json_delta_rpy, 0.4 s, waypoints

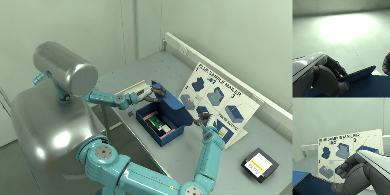R 580 -208 216, 1 82 -58, 100 -1 0, 24, tips 15 27 124, 21 66 125, 4 66 125. L 526 -8 231, 74 -59 -34, -41 1 -91, 10, tips 15 -35 124, 24 -59 125, 5 -62 125. Base. Camera -35 -616 1093, 41 55 -72, 80 -59 0

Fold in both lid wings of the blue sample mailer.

{"right": {"position": {"x": 0.5, "y": -0.2, "z": -0.6}, "thumb": {"thumb_x": 0.0, "thumb_y": -0.2, "thumb_z": 0.0}, "index": {"index_x": 0.0, "index_y": 0.2, "index_z": 0.0}, "middle": {"middle_x": 0.0, "middle_y": -0.1, "middle_z": 0.0}}, "left": {"position": {"x": 0.3, "y": -0.9, "z": -26.9}, "rotation": {"roll": 0.1, "pitch": 0.5, "yaw": 0.0}, "grip": 0.30, "thumb": {"thumb_x": 0.0, "thumb_y": 8.0, "thumb_z": 1.0}, "index": {"index_x": -5.3, "index_y": -13.0, "index_z": -1.4}, "middle": {"middle_x": -1.1, "middle_y": -8.8, "middle_z": -1.2}}, "base": {"forward": 0.1, "left": 0.1, "turn_left": 0.0}}
